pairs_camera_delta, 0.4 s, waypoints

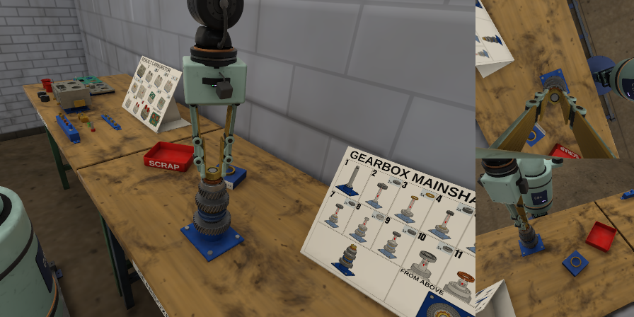R -59 16 673, -5 87 49, -98 5 -20, 33. Camera 578, 5 -87 -50

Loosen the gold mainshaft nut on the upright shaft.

position x=+0 y=+0 z=+0 rotation rx=+2.1 ry=-33.4 rz=-19.1 grip=-33
